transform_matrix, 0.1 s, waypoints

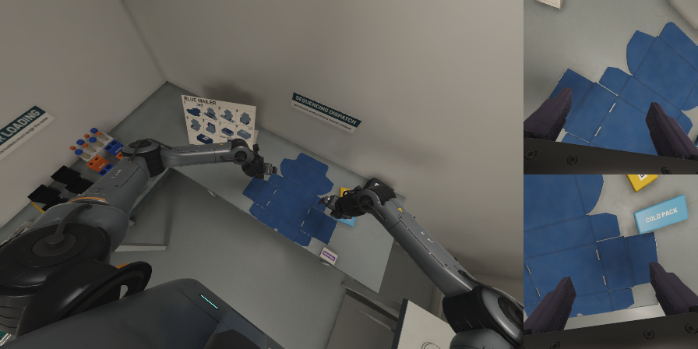R 507 -150 1007, 12 5 -99, -3 -100 -6, 94. L 512 198 1001, 39 -5 -92, 38 -90 20, 94. Base. Camera 209 30 1782, 33 20 -92, 53 -85 0
right matrix: 0.992 -0.031 0.123 0.507 -0.038 -0.998 0.051 -0.150 0.121 -0.055 -0.991 1.007; gripper: 0.094
left matrix: 0.840 0.381 0.387 0.512 0.430 -0.902 -0.045 0.198 0.332 0.204 -0.921 1.001; gripper: 0.094
base: 0.000 0.000 0.000

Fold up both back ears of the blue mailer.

right matrix: 0.992 -0.032 0.123 0.507 -0.038 -0.998 0.051 -0.150 0.121 -0.055 -0.991 1.006
left matrix: 0.890 0.297 0.346 0.512 0.345 -0.935 -0.082 0.199 0.299 0.192 -0.935 1.001
